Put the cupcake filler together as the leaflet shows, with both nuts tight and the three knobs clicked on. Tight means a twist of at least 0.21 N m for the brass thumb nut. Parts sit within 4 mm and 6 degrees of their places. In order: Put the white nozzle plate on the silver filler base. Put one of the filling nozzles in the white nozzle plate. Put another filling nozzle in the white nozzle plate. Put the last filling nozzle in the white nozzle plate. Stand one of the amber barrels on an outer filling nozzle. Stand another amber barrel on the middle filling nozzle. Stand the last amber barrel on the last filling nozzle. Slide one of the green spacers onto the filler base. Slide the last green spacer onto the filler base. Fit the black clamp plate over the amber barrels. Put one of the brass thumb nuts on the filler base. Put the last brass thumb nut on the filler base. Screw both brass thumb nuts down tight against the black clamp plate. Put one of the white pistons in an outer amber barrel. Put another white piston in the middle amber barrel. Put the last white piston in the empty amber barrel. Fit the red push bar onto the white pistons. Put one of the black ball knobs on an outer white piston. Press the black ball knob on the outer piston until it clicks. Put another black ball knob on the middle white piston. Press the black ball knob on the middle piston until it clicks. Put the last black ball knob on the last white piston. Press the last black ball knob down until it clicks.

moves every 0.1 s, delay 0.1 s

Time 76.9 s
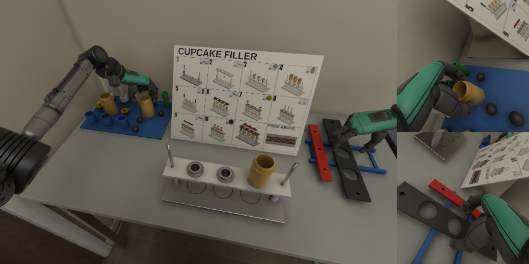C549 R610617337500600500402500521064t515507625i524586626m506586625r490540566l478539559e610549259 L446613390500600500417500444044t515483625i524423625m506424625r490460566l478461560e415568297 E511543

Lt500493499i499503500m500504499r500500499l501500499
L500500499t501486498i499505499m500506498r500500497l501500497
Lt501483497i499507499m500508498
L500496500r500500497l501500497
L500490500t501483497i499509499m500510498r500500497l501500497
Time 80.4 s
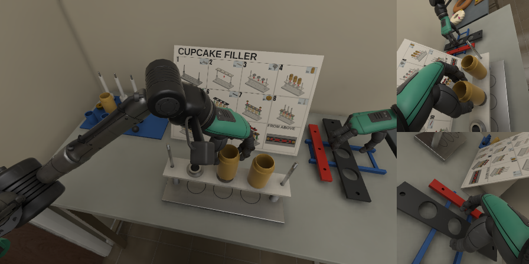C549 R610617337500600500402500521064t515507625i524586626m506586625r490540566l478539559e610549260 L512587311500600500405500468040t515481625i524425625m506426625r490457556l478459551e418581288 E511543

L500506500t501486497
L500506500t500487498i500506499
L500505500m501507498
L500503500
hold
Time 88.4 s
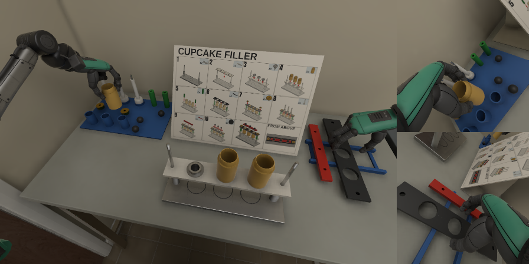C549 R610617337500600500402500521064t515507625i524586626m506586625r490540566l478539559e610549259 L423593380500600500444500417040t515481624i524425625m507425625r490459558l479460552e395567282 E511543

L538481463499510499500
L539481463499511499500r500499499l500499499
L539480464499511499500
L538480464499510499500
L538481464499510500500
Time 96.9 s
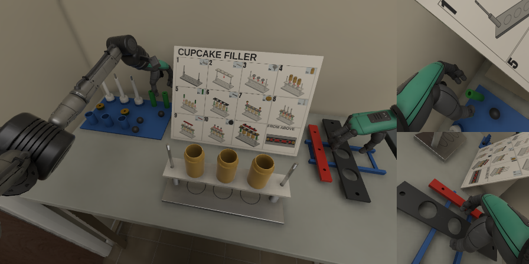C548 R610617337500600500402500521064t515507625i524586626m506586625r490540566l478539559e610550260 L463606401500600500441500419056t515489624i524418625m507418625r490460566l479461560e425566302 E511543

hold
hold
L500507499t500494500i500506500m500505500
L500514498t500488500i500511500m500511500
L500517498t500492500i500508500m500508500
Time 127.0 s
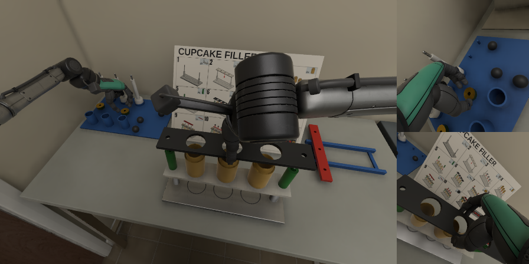C549 R514576309500600500520500598050t516514625i524579625m507580625r490542556l478541551e594528278 L423618391500600500434500425030t515476624i523431625m506430625r490460566l479461559e399558292 E511543

hold
hold
hold
R500501500501500501500
R500502501
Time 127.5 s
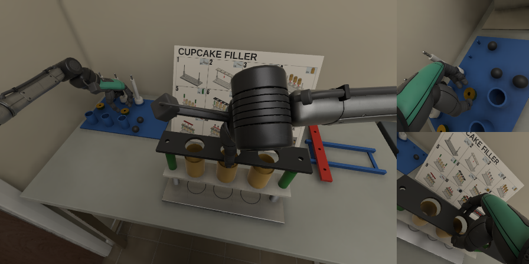C549 R513578309500600500520500598050t516514625i524579625m507580625r490542556l478541551e594528278 L423617391500600500434500425030t515476624i523431625m506430625r490460566l479461559e399558292 E511543

R500503500
R500504500
R499505500
R499505500
hold
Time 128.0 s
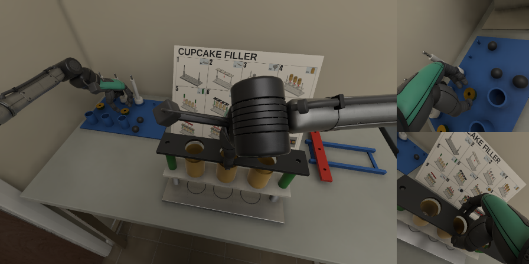C549 R513581310499600501520500598050t516514625i524579625m507580625r490542556l478541551e594530278 L423617391500600500434500425030t515476624i523431625m506430625r490460566l479461559e399558292 E511543

hold
hold
R501501499501501500500
R501504499
R500505499
R500504500
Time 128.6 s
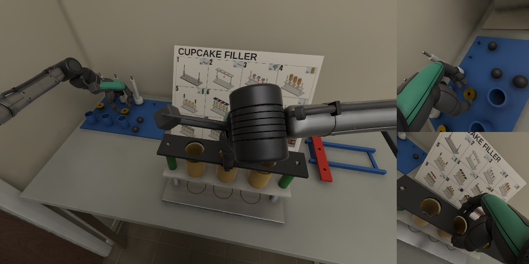C549 R513582309499600501521499598050t516514625i524579625m507580625r490542556l478541551e594531278 L423617391500600500434500425030t515476624i523431625m506430625r490460566l479461559e399558292 E511543

R500502500
hold
hold
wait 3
R499499499
hold
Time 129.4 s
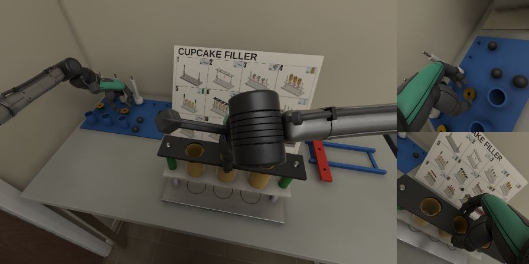C549 R513583309499600501520499598050t516514625i524579625m507580625r490542556l478541551e594531278 L423617391500600500434500425030t515476624i523431625m506430625r490460566l479461559e399558292 E511543

hold
hold
R500502500
R500505500
R500505500501500500500
R500504500
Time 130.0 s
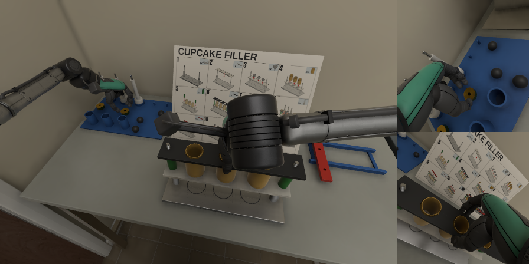C549 R513585309499600502520499598050t516514625i524579625m507580625r490542556l478541551e594532278 L423617391500600500434500425030t515476624i523431625m506430625r490460566l479461559e399558292 E511543

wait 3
R500500500t501512498i500494499m499494499
Rt499500500i500499500m500499500
Rt500499500i500501500m500501500
Rt500499500i500502500m500502500
Rt500499500i500502500m500502500
Rt500498500i500503500m500503500
Rt500496500i500504500m500504500r500500503l500499503
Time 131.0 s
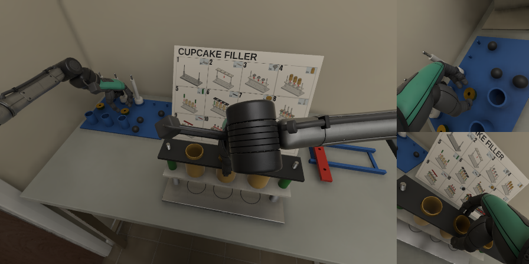C549 R513586310499600502520498598055t515511624i524582625m506582625r490542556l478541551e594533278 L423617391500600500434500425030t515476624i523431625m506430625r490460566l479461559e399558292 E511543

Rr500499504
Rt500498500r501497504l501498506
Rr500499505l501499504
R501496499l500500503
R501488500r500501503l500500502
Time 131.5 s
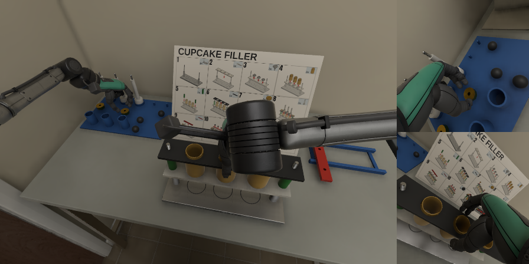C549 R513586310499600502520498598063t515508625i524585625m506586625r490540561l479539556e594533278 L423617391500600500434500425030t515476624i523431625m506430625r490460566l479461559e399558292 E511543

R505481501500498500500r500500502e506488495
R512477503500496500500r500500502l501500501
R518479505500491500500r500500502l501500501
R521487506499485500500
R525493507500481500500
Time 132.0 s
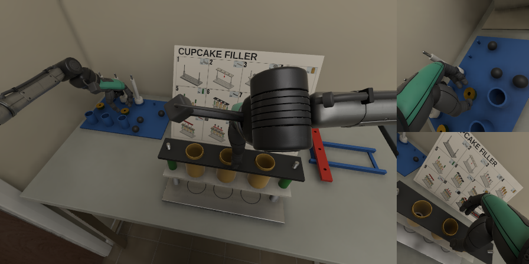C549 R517577311499600502514498599063t515507624i524585625m506586625r490541565l479540559e600528274 L423617391500600500434500425030t515476624i523431625m506430625r490460566l479461559e399558292 E511543

R529497508500480500500l500500501
R532498508500480500500
R534498506500480500500
R534498502500480500500
R533498499500480500500
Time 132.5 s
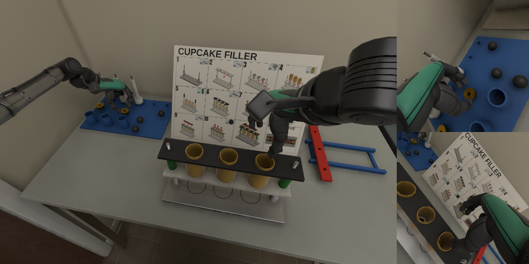C549 R533575314499600501478499598063t515507624i524585625m506586625r490541566l479539560e616530253 L423617391500600500434500425030t515476624i523431625m506430625r490460566l479461559e399558292 E511543

R531498496500480500500
R528498494500480500500
R528498491500480500500
R529498488500480500500
R531498486500480500500
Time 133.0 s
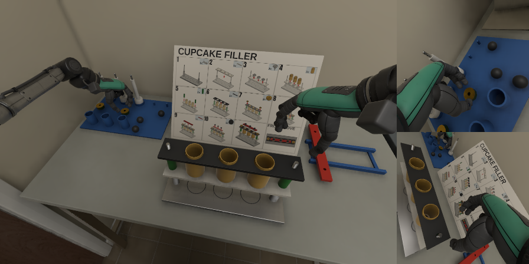C549 R549574312499600501445499583063t515507624i524585625m506586625r490541566l479539560e624532233 L423617391500600500434500425030t515476624i523431625m506430625r490460566l479461559e399558292 E511543

R532498485500480499500
R531498485500479499500
R531498485500479500500
R531499486499479500500
R531499486499480499500
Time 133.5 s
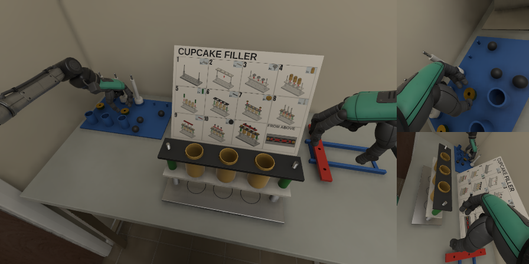C549 R565573304499600501419499558063t515507624i524585625m506586625r490541566l479539560e625532218 L423617391500600500434500425030t515476624i523431625m506430625r490460566l479461559e399558292 E511543

R531498485500480499500
R531498485500479500500
R528501487500481500500
R521505490499485499500
R514510494499490499500
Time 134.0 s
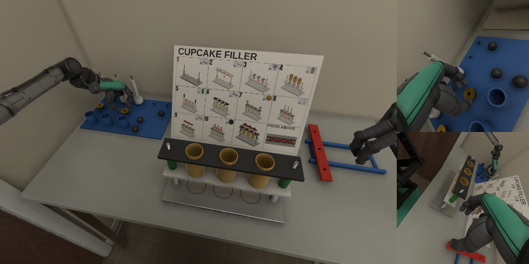C549 R581572296499600501403499525063t515507624i524585625m506586625r490541566l479539560e625532213 L423617391500600500434500425030t515476624i523431625m506430625r490460566l479461559e399558292 E511543

R508514497
R503512498
R501506499
hold
R500500500
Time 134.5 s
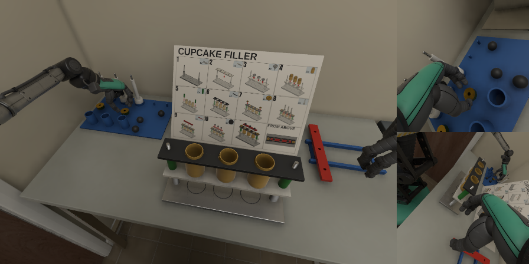C549 R585578294500600500401500517063t515507624i524585625m506586625r490541566l479539560e625533213 L423617391500600500434500425030t515476624i523431625m506430625r490460566l479461559e399558292 E511543

hold
L499500500t500505500i500495500m500495500
L499502500
L499506500
L500510500
L500512500
L500511500
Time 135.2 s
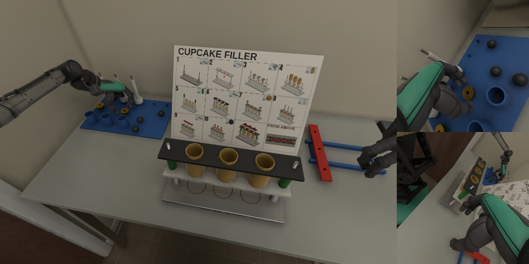C549 R585578294500600500401500517063t515507624i524585625m506586625r490541566l479539560e625533213 L423620391500600500434500425040t515480624i524426625m506425625r490460566l479461559e400558292 E511543

L500508500
hold
hold
hold
hold
Lt500497500i500503500m500503500
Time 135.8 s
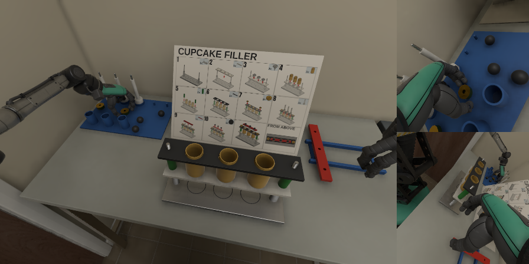C549 R585578294500600500401500517063t515507624i524585625m506586625r490541566l479539560e625533213 L423623391500600500434500425040t515480624i524426625m506425625r490460566l479461559e401560293 E511543

Lt500494500i500508500m500508500
L500500500i500505500m500507500
Lt500496500i500505500m500505500
Lt500496500i500504500m500501500
Lt500497499i500502499m500502499
Lt501491498i499504499m500505498r500499498l500499498
Lt501485496i499507498m500508497r500500497l501500497
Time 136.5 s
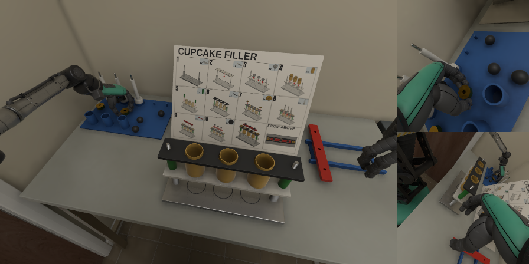C549 R585578294500600500401500517063t515507624i524585625m506586625r490541566l479539560e625533213 L423623391500600500434500425028t515475624i524433626m506432625r490460566l479461559e401560293 E511543

L500498500t501484496r500500497l501500497
L500492500t501484496i499508498m499508498r500500497l501500497
L501484499r500500497
L508473494r500500497l500500498
L518465488500501500500i499508498m500508497r500500497l500500498
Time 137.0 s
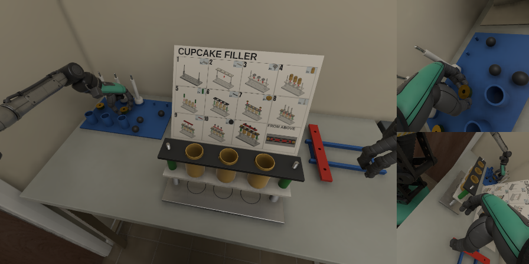C549 R585578294500600500401500517063t515507624i524585625m506586625r490541566l479539560e625533212 L423620390500600500434500425025t515473624i523433625m506433625r490460561l479461555e400559292 E511543

L529468479500503500500
L539476472500505500500r500499497l500499498
L544482468500506499500
L545484468500505499500e489491491
L545484468499505499500
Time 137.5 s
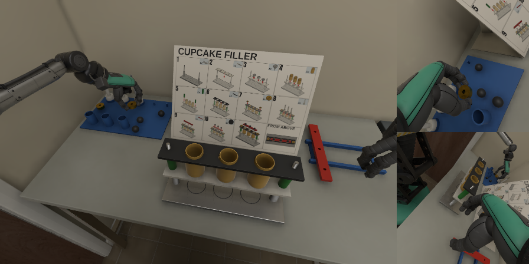C549 R585578295500600500401500517063t515507624i524585625m506586625r490541566l479539560e625533213 L439606380500600501430500429025t515474624i523434625m506434625r490459557l479460552e391554286 E511543

L545484468499505499500r500499499l500499499
L545485467499505499500
L544484468499505500500
L544484468500505500500r499498499l500499500
L545484468500505499500
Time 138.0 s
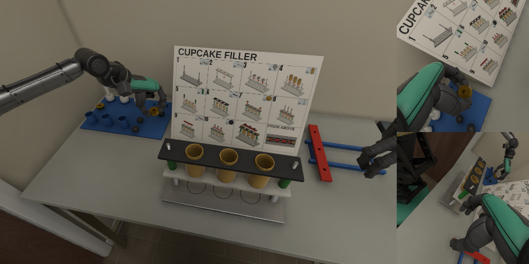C548 R585578295500600500401500517063t515507624i524585625m506586625r490541566l479539560e625533213 L462598363500600500424500435025t515474624i523434625m506434625r490458556l478459551e389552285 E511543

L545484468500505499500
L544484469499505500500e512501513
L544484469499505500500
L544484468500505500500
L544484468500505499500
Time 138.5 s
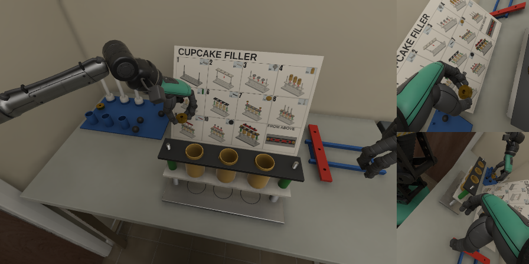C548 R585578295500600500401500517063t515507624i524585625m506586625r490541566l479539560e625533213 L486590346500600500419500442025t515474624i523434625m506434625r490457556l478458551e394553290 E511543

L544484468500504499500
L544485468499504500500
L544485469500505500500e532500521
L544484469500505500500
L544484468500505500500
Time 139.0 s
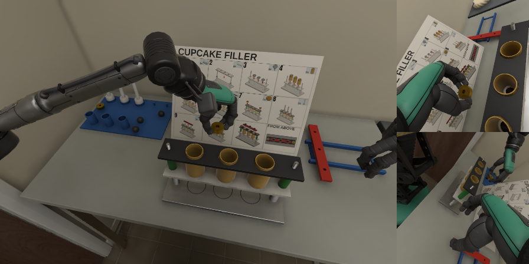C548 R585578295500600500401500517063t515507624i524585625m506586625r490541566l479539560e625533213 L509583330500600500414500448025t515474624i523434625m506434625r490457556l478458551e408555300 E511543

L544484468500505499500
L544484469500505499500
L543485469500504500500
L541487471500504500500
L535492475500504500500e536492507
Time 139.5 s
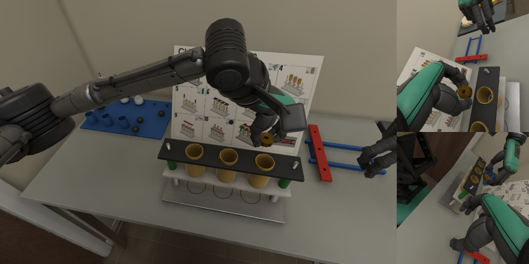C548 R585578295500600500401500517063t515507624i524585625m506586625r490541566l479539560e625533213 L533575313500600500410500456025t515474624i523434625m506434625r490457556l478458551e431554309 E511543

L527499480500503499500
L515507488
L506512495
L501509499
hold
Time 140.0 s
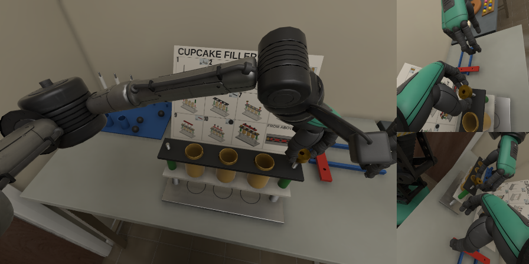C548 R585578295500600500401500517063t515507624i524585625m506586625r490541566l479539560e625533213 L545576305500600500409500460025t515474624i523434625m506434625r490457556l478458551e443553310 E511543

L499500500
hold
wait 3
L499499500500500501500
hold
hold
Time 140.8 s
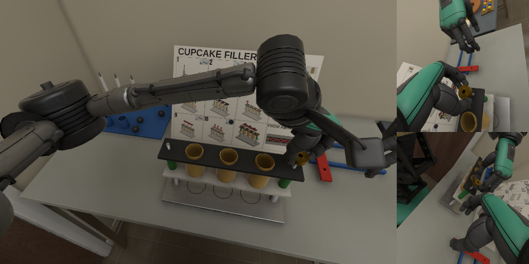C549 R585578295500600500401500517063t515507624i524585625m506586625r490541566l479539560e625533213 L545576305500600500409500460025t515474624i523434625m506434625r490457556l478458551e443554310 E511543

hold
L501501500
L501503499
L501505499
L500506499
L500508500
L500508500
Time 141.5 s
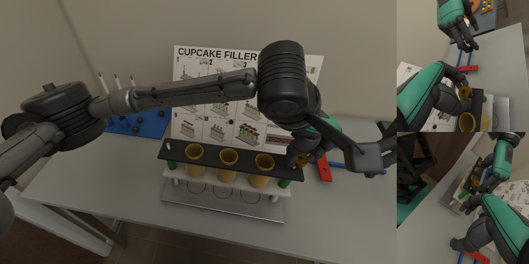C549 R585578295500600500401500517063t515507624i524585625m506586625r490541566l479539560e625533213 L545578304500600500409500460025t515474624i523434625m506434625r490457556l478458551e443555309 E511543

L500505500
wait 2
Lt500488497i499506499m500506498
Lt500496499i500502499m500502499
Lt500501500i500499500m500499500
Lt500501500i500499500m500499500
Lt500502500i500498500m500498500
Lt500502500i500498500m500498500
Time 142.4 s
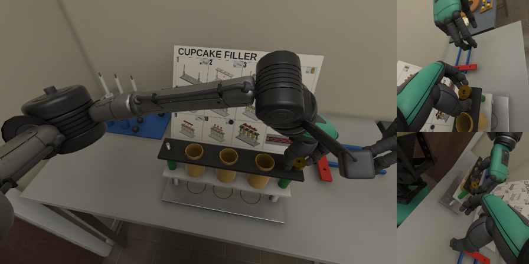C549 R585578295500600500401500517063t515507624i524585625m506586625r490541566l479539560e625533213 L545581304500600500409500460030t515476624i524432625m506431625r490457556l478458551e442556309 E511543

Lt500505500i500495500m500495500r500501501l500501501
Lt500504500m500495500r500501502l500500503
Lr500502506l500501504
Li500498500r500501504l501502506
L500499500i500499500r500501506
L500494500r500501505l500500502
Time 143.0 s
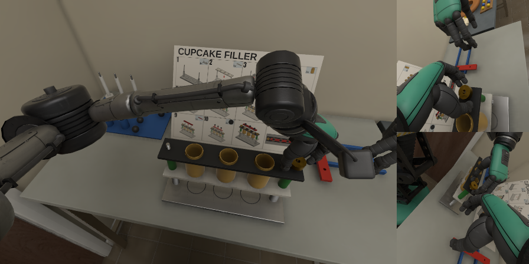C549 R585578295500600500401500517063t515507624i524585625m506586625r490541566l479539560e625533213 L545581304500600500409500460039t515480624i524427625m506426625r490459561l478460557e442556309 E511543

L498486500r500501503l500500502
L492474502r500500502
L483467504
L468473507
L455486510
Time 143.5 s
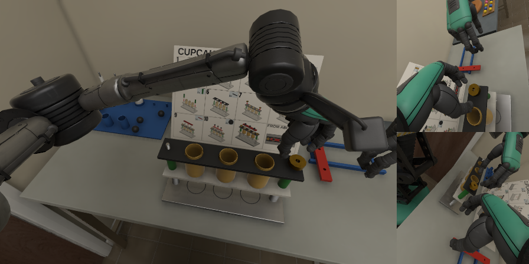C549 R585578295500600500401500517063t515507624i524585625m506586625r490541566l479539560e625533213 L540569306500600500408500460039t515480624i524426625m506426625r490460566l478460559e441552310 E511543

L448497512l501501500
L446502512
L446505512
L447505512e444498474
L447506512e446494470
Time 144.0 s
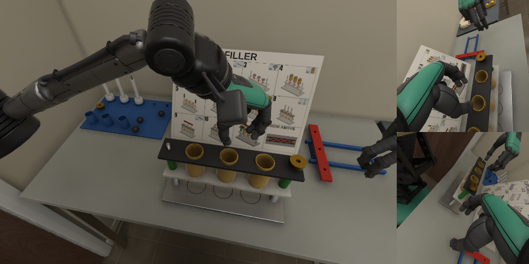C549 R585578295500600500401500517063t515507624i524585625m506586625r490541566l479539560e625533212 L513569312500600501408501460039t515481624i524426625m506426625r490460566l479461559e415553304 E511543

L447505512
L446506512
L446505512
L447505511
L447505510
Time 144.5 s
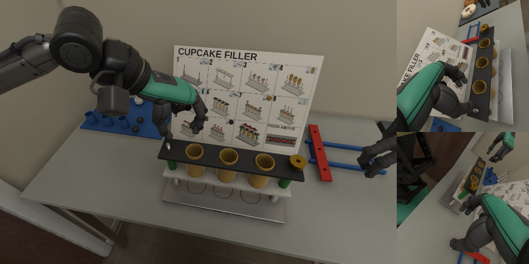C549 R585578295500600500401500517063t515507624i524585625m506586625r490541566l479539560e625533212 L485572318500600501408500460039t515481624i524426625m506426625r490460566l479461559e388548285 E511543

L447505510499499500500
L446506510
L446506509
L446505509
L449505508
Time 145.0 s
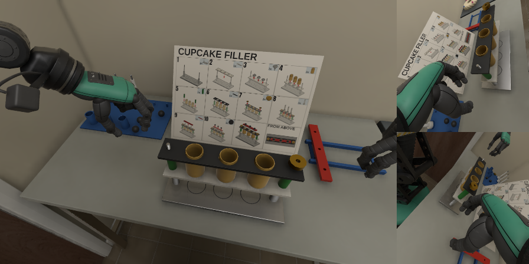C549 R585578295500600500401500517063t515507624i524585625m506586625r490541566l479539560e625533213 L456574322501600500408501460039t515481624i524426625m506426625r490460566l479461559e373532260 E511543

L455505507e497484475
L469507505e499493486
L483508503500500501500
L493507501
L499502500
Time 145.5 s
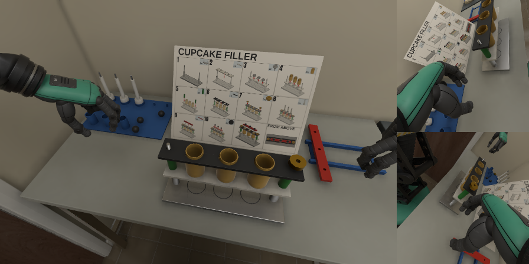C548 R585578295500600500401500517063t515507625i524585625m506586625r490541566l479539560e625533213 L439578325500600500408500460039t515481624i524426625m506426625r490460566l479461559e371523248 E511543

hold
hold
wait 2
L501500500
hold
hold
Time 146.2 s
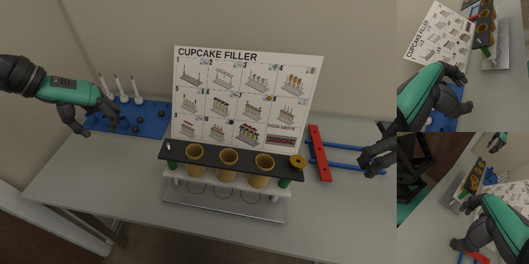C548 R585578295500600500401500517063t515507624i524585625m506586625r490541566l479539560e625533213 L439578325500600500408500460039t515481624i524426625m506426625r490460566l479461559e371523248 E511543

hold
B501502495
B502506481
B504511466
B504513460
B504511468
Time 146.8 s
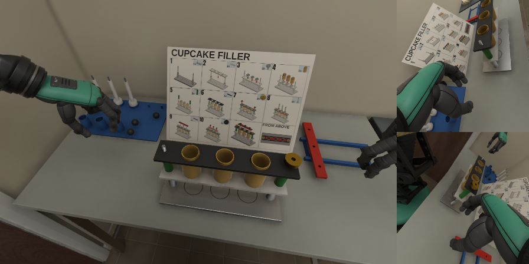C548 R585578295500600500401500517063t515507624i524585625m506586625r490541566l479539560e625533213 L439578325500600500408500460039t515481624i524426625m506426625r490460566l479461559e371523249 E511543

L500500500
hold
hold
hold
hold
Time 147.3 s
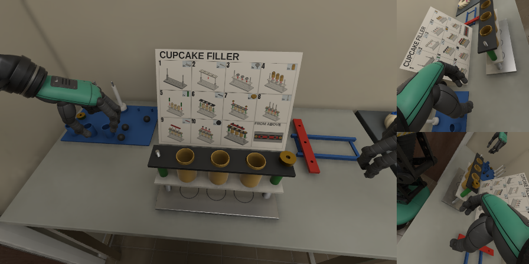C548 R585578295500600500401500517063t515507624i524585625m506586625r490541566l479539560e625533213 L440578325500600500408500460039t515481624i524426625m506426625r490460566l479461559e371523248 E511543

hold
R496495501500499500500t500503500i500497500m500497500 L498496502500499500500i500499500
R494491501500497500500t500509500i500491500m500491500 L496493504500497500500
R489492502500491500500t500501500i500499500m500499500 L488498513500491500500
R485496504500484500500t500507500i499497500m500497500r500500499l500500499 L480507522500484500500
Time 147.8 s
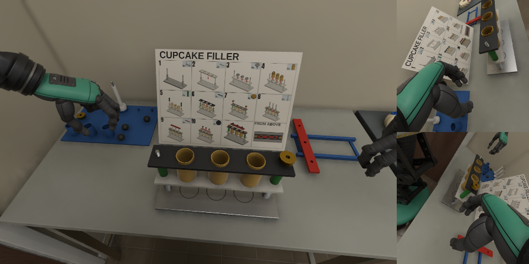C549 R584576295500600500401500515056t515511625i524582625m506582625r490541566l479539560e625533214 L439576326500600500409500458040t515481624i524426625m506426625r490460566l479461559e371523248 E511543

R481498506500481500500t500501500i500497500m500497500r500499500l500499500 L475512526500481500500
R478498506500480500500t500504500i500495500m500495500 L474513527500480500500
R477498505500480500500t500504500i500495500m500495500 L475512527500480500500
R478498505500480500500 L476512526500481500500
R478498505500480500500t500507499i500496499m500496499r500501499l501501499 L476511526501481501500
